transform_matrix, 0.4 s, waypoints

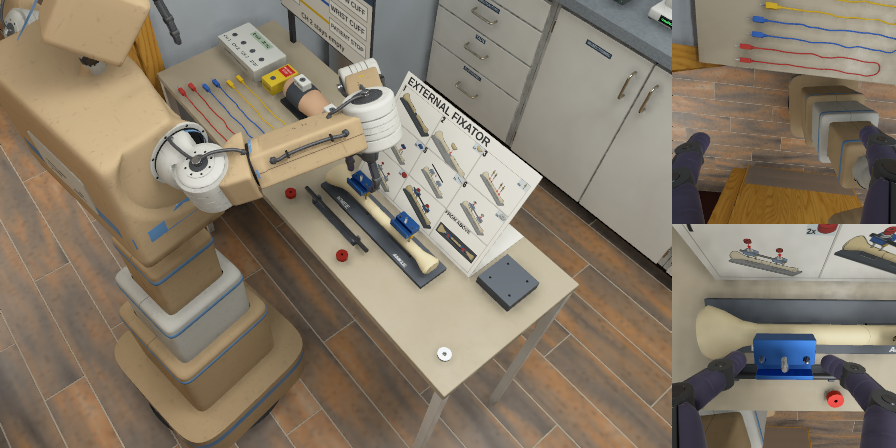R 416 -287 120, 0 0 -100, -18 -98 0, 65, tips 0 -41 146, 0 40 147. L 299 282 326, 0 0 -100, 0 -100 0, 126, tips 0 75 146, 0 -74 147. Base. Camera -283 -868 1215, 42 40 -82, 69 -73 0
right matrix: 0.983 -0.183 0.000 0.416 -0.183 -0.983 -0.001 -0.287 0.000 0.001 -1.000 0.120; gripper: 0.065; thumb: 0.000 -0.041 0.146; index: 0.000 0.040 0.147
left matrix: 1.000 0.000 -0.003 0.299 0.000 -1.000 0.001 0.282 -0.003 -0.001 -1.000 0.326; gripper: 0.126; thumb: 0.000 0.075 0.146; index: 0.000 -0.074 0.147
base: 0.000 0.000 0.000

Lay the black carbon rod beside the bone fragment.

right matrix: 0.767 -0.638 0.070 0.369 -0.638 -0.770 -0.013 -0.279 0.062 -0.034 -0.997 0.131; gripper: 0.052; thumb: 0.000 -0.032 0.146; index: 0.000 0.031 0.147
